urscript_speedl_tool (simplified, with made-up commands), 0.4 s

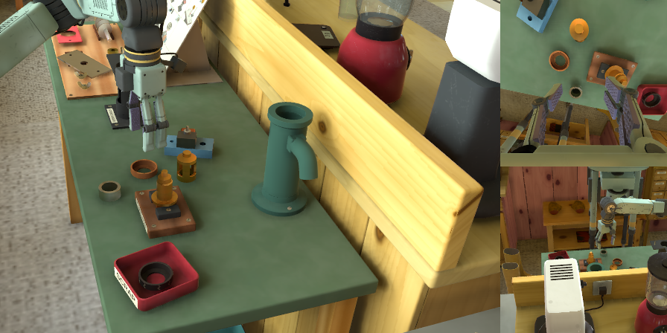R -157 574 979, 1 100 -1, 57 -1 -82, 72. Camera 718, 4 54 84, 100 -8 0

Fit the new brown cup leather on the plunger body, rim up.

speedl(in_tool([0.062, -0.148, 0.089, 0.01, 0.00, 0.00]), a=5)
rq_move(102)
